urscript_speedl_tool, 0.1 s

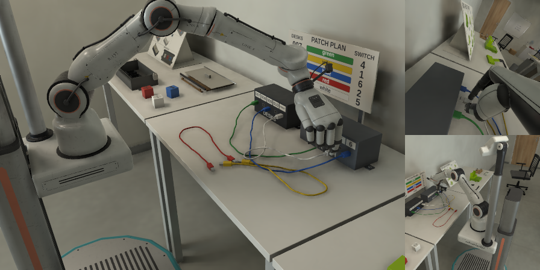R 345 601 997, 16 99 2, 27 -2 -96, 2, tips 22 48 177, 23 80 178, 9 64 89, -14 61 79, -31 59 72. Base. Camera 663, -3 47 88, 100 7 0

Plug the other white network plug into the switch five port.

speedl(in_tool([0.017, -0.017, -0.007, 0.03, 0.00, -0.17]), a=5)
rq_move(255)
set_thumb([0.000, 0.000, 0.000])
set_index([0.000, 0.000, 0.000])
set_middle([0.000, 0.000, 0.000])
set_ring([0.000, 0.000, 0.000])
set_little([0.000, 0.000, 0.000])
set_base([0.000, 0.000, 0.00])
